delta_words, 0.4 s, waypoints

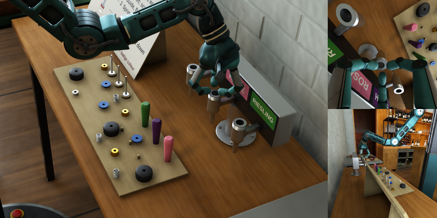R 160 836 1024, 0 100 1, -83 -1 56, 22, tips 0 -19 135, 17 10 136, -16 9 135. Base. Camera 1010, 3 66 75, 100 -4 0

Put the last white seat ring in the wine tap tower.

R left 137 up 5 away 62 ccw 11 open 3t500499501i501501500m499501500 B500500500
